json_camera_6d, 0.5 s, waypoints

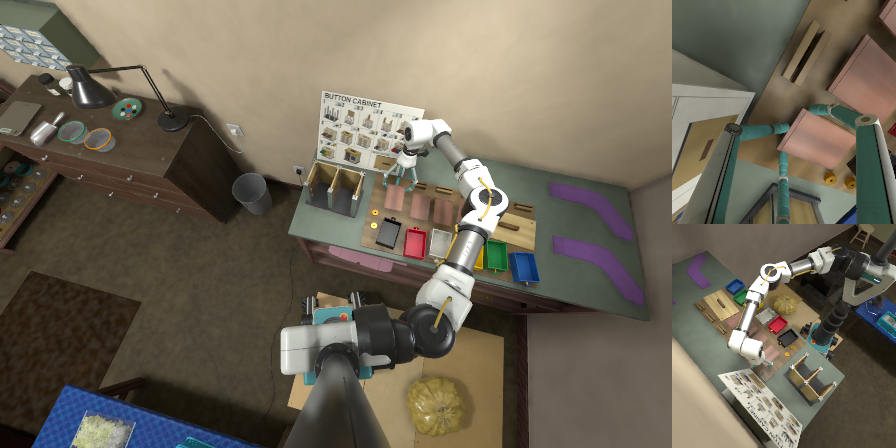R 278 -182 1139, -3 49 87, -24 84 -48, 56, tips 0 3 196, 44 24 199, -44 24 199. Base. Camera 1030, 0 -35 -94
{"arm": {"position": [0.278, -0.182, 1.139], "rotation": [0.971, 0.223, -0.089, -0.238, 0.842, -0.484], "gripper": 0.056, "thumb": [0.000, 0.003, 0.196], "index": [0.044, 0.024, 0.199], "middle": [-0.044, 0.024, 0.199]}, "base": [0.000, 0.000, 0.000]}

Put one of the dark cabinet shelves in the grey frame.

{"arm": {"position": [0.273, -0.186, 1.116], "rotation": [0.982, 0.180, -0.059, -0.186, 0.859, -0.477], "gripper": 0.041, "thumb": [0.000, 0.006, 0.195], "index": [0.025, 0.021, 0.198], "middle": [-0.026, 0.021, 0.197]}, "base": [0.000, 0.000, 0.000]}
